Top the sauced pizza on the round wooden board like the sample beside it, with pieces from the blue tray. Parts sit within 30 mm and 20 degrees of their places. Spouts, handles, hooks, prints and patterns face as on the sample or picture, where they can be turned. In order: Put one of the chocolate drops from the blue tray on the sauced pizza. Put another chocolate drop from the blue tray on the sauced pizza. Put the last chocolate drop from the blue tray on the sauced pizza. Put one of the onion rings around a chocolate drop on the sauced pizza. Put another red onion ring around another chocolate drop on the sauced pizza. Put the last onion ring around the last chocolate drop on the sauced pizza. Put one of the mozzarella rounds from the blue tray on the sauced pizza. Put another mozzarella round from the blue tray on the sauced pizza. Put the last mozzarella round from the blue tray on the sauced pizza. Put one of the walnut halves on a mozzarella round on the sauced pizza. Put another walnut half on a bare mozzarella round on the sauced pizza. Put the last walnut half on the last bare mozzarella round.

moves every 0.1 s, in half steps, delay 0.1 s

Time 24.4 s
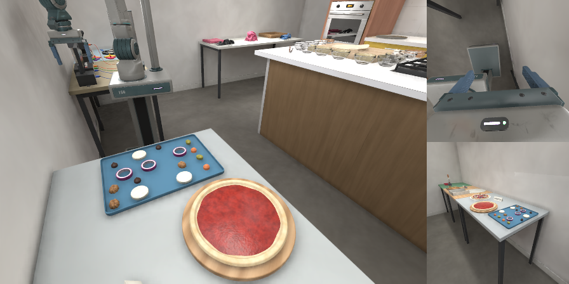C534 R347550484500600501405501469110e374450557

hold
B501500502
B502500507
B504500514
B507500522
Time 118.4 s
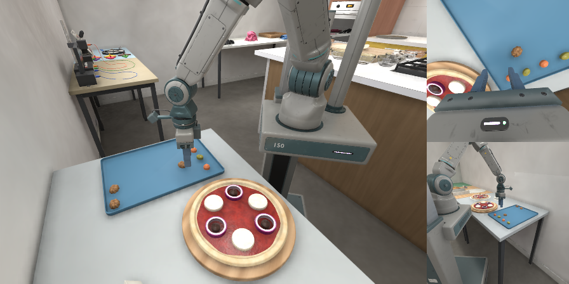C534 R479602378500600499487501599046e534473369

R464542563500466500500e438528530
R477546540500466500500e448528523
R490540518502468501500
R498522503502480501500
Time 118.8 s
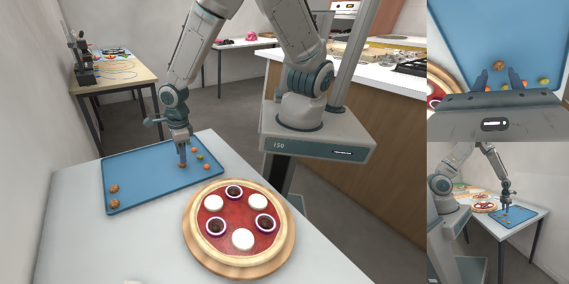C534 R472610389501600499462501593046e522478377

R500508500500492500500
hold
hold
R501508498
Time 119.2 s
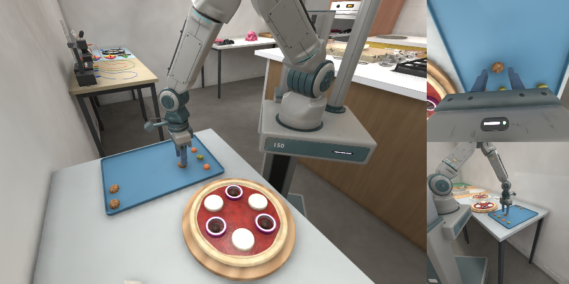C534 R472612389501600499456501590046e519480378

R501520498502500501500
R498524499
R498522499
R500516500
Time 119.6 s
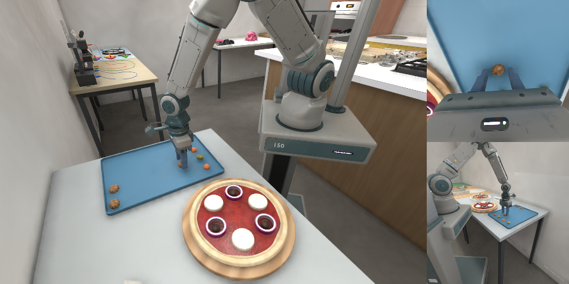C534 R472616389500600500456500590046e517482377

R500510500
hold
hold
R500500500500500500482
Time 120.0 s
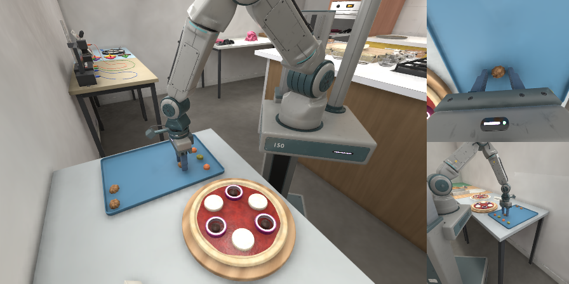C534 R472618389500600500456500590046e516483377

hold
hold
hold
R500496500
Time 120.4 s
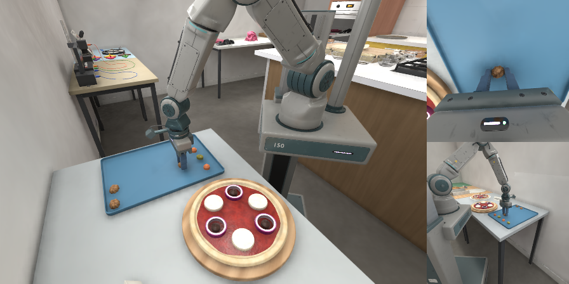C534 R472618389500600500456500590031e516483377

R500482500
R503466499
R514442490
R529426479
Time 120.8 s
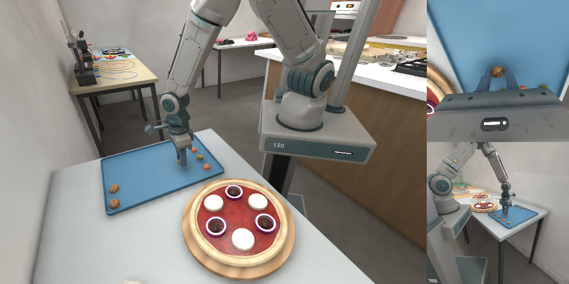C534 R473613389500600500456500590031e518481377

R550436462
R568460447
R579482438500500500500
R583494436
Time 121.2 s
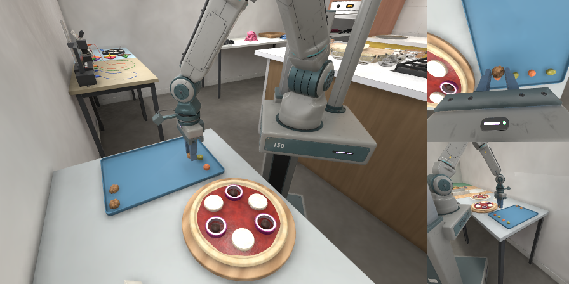C534 R484601379500600500456500590031e533471375

R585500437
R583500436
R584500434
R584500434
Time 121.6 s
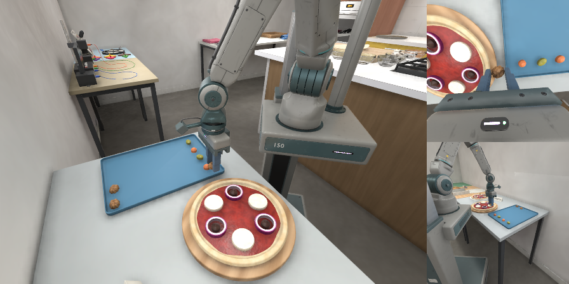C534 R502601366499600500456499590031e546466371

R583500436498500499500e562494477
R583502436e561496479
R583506436
R577510441
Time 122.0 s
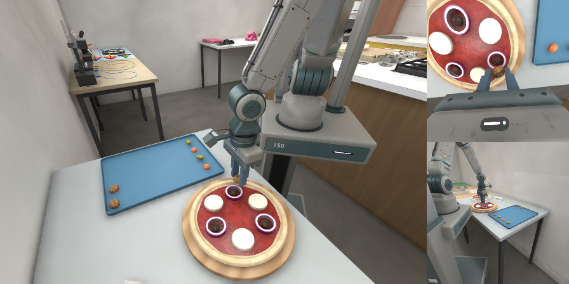C534 R521601351499600500456500590031e559465366

R558518457
R535522473
R515514489
R502504497
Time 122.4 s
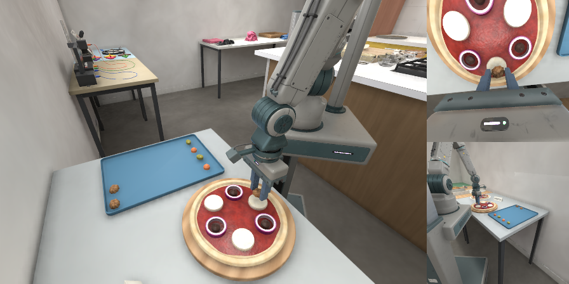C534 R531605343500600500456500590031e566467361

hold
hold
R500508500
R501516503
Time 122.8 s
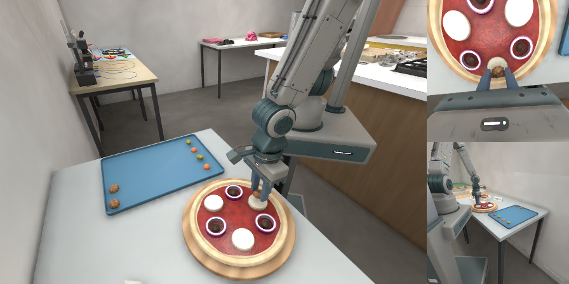C534 R531605343500600500456500590031e566467361

R499520502
R500518500
R500514500
R500508500500500500512
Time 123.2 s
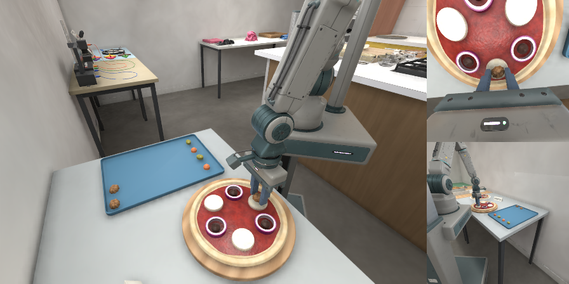C534 R531609343500600500456500590031e563469358

hold
hold
R500500500
R500498500
R500486500
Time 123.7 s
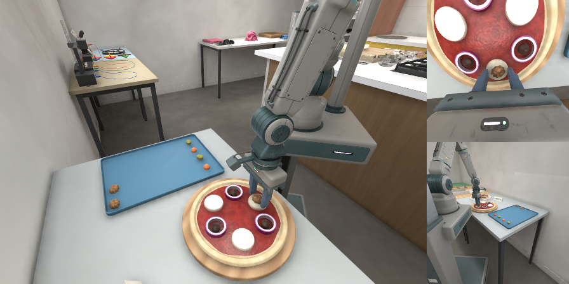C534 R531610343500600500456500590043e562470358

R494470501
R467460506500498500500
R434460511
R411474514
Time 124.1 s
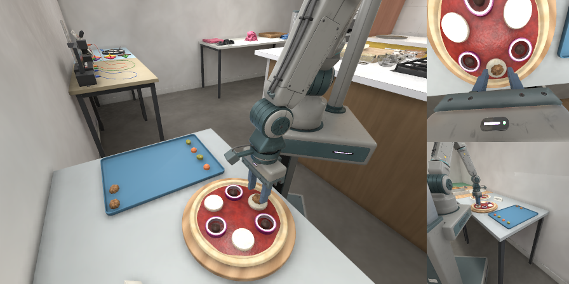C534 R529604344500600500456500590043e564467361

R399490516500498500503
R395498515
R394500517e444526486
R394500517500498500500
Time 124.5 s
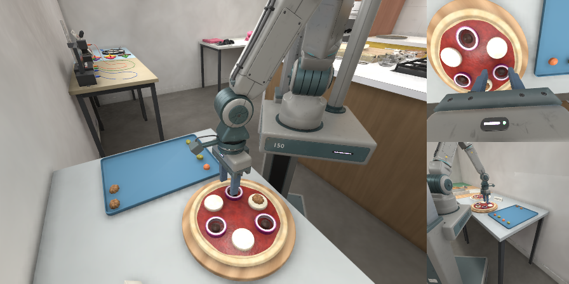C534 R508601347500600500455500589046e554469362

R397500516
R397500516
R397498516502498501500
R395500515
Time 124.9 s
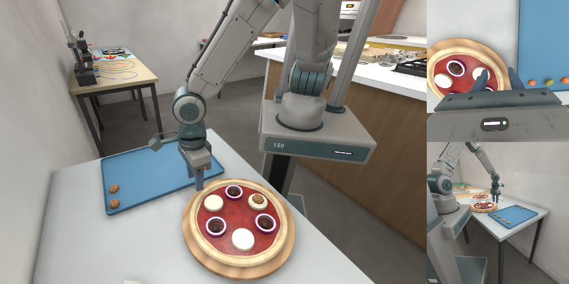C534 R485601351501600500454501589046e541475360

R395500515499498502500
R397500516
R397500516
R398500515500498500500
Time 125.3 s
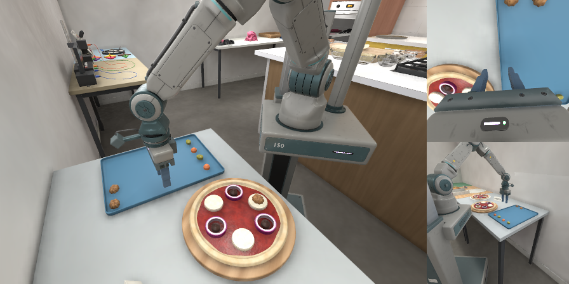C534 R462601354500600500453500588046e528484361

R398500515
R397502516e440562510
R397508516501498503500
R403524514
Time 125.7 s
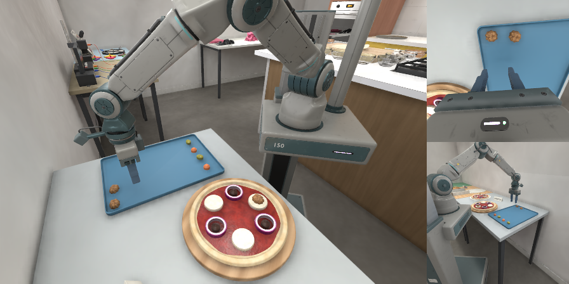C534 R440601358501600500452501588046e514496363

R417540511499498502500
R448548508
R476542503
R494524498
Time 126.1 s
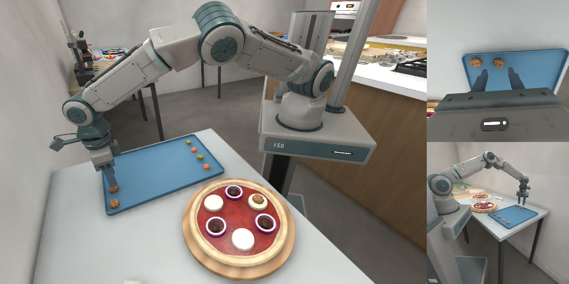C534 R423609360501600500451500587046e502512367

R499508497500498500500
hold
hold
R502510501
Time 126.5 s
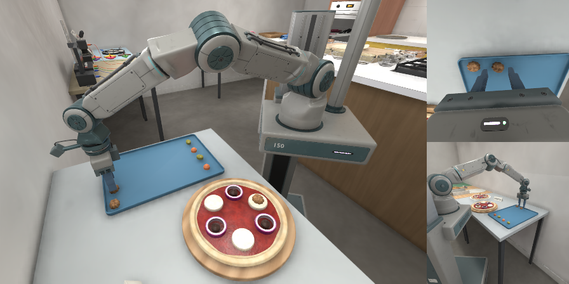C534 R422612360500600500450500586046e501514368

R502520501501500503500
R502526501
R500524500
R500516500
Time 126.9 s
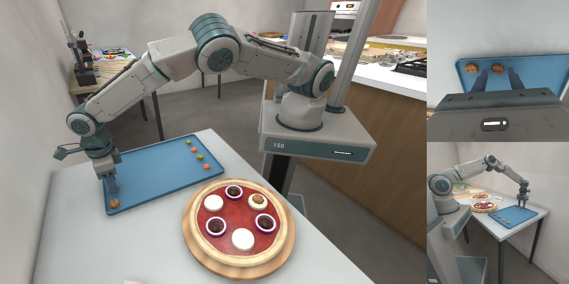C534 R422616360499600500450500586046e500516367

R500508500
R500504500
hold
hold
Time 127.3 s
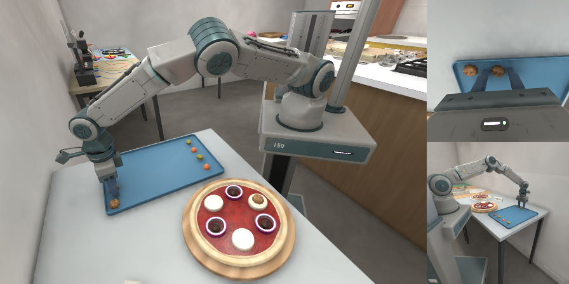C534 R422618360499600500450499586046e500517367

R502498501500500500482
hold
R500500500
hold
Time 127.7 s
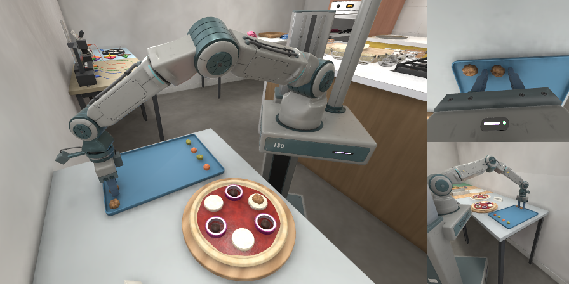C534 R422618360499600500450500586045e500517367

hold
hold
R500496500
R500482500
R504464498500502500500
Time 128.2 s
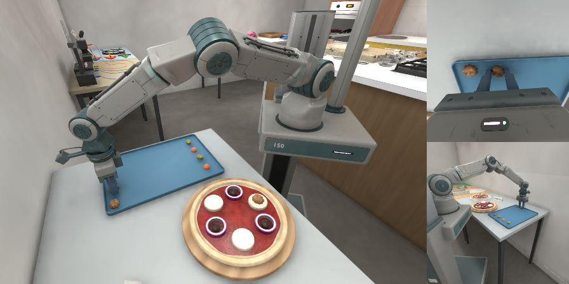C534 R422618360499600500450500586030e500517367

R520438492500504500500
R538422483500506500500
R566436468500508500500
R587464458500510500500e568434461
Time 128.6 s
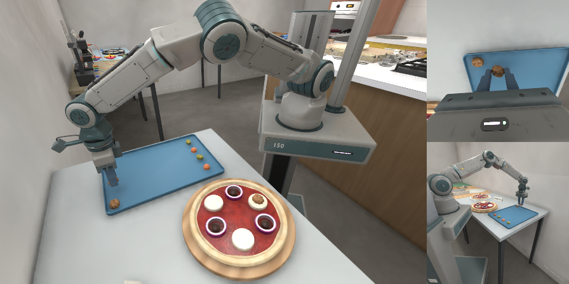C534 R426606359499600500452500588030e505507366

R598484453500510500500e573444458
R602496454501510498500
R602500454501510498500
R600502452500508500500
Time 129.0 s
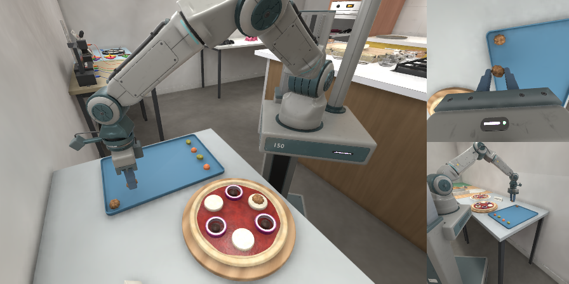C534 R446601349499600500459499591030e520494358

R602500451498508499500
R603500452498510499500
R602500454501510498500
R600500452501508498500
